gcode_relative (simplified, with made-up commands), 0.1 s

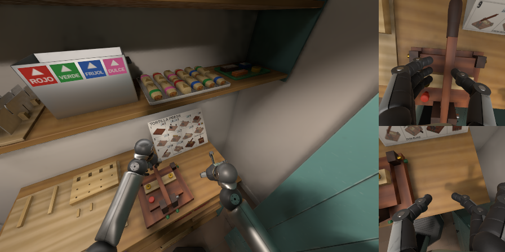R 492 -111 173, 51 11 -85, 32 -95 7, 39, tips 0 -30 145, 23 102 129, 0 28 147, -23 102 129. L 517 215 163, 17 11 -98, 49 -87 -1, 37, tips 0 28 145, 23 -26 146, 0 -26 146, -23 -26 146. Base. Head 0 41. Camera 139 0 811, 75 0 -66, 0 -100 0

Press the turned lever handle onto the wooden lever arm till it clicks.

T1 G91 G1 X0.1 Y-0.3 Z-0.1 A0.0 B0.0 C0.0 S39.3
T2 G91 G1 X5.0 Y-3.5 Z-2.8 A0.0 B0.0 C0.0 S36.6
